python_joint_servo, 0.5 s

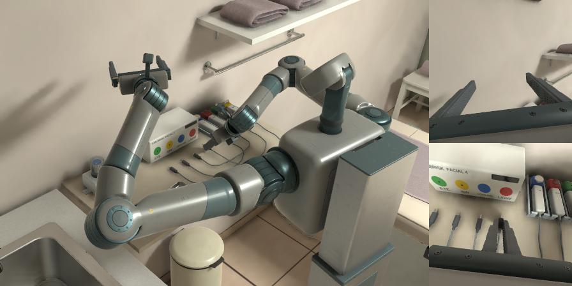R joints 92 12 -99 126 -133 93 107, 556 45 944, 63 10 -77, 16 -99 0, 12. L joints 15 97 27 135 73 -42 -130, 530 349 1378, 93 -35 -9, -34 -94 3, 128. Torso joints 670. Camera -661 974 2020, 65 -51 -57, -60 -80 3
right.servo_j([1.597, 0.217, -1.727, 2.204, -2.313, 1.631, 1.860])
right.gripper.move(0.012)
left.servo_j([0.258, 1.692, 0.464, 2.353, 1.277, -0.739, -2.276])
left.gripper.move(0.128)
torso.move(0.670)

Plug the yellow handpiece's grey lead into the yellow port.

right.servo_j([1.613, 0.000, -1.678, 1.967, -2.261, 1.627, 1.822])
right.gripper.move(0.000)
left.servo_j([0.257, 1.684, 0.462, 2.360, 1.267, -0.743, -2.273])
torso.move(0.673)
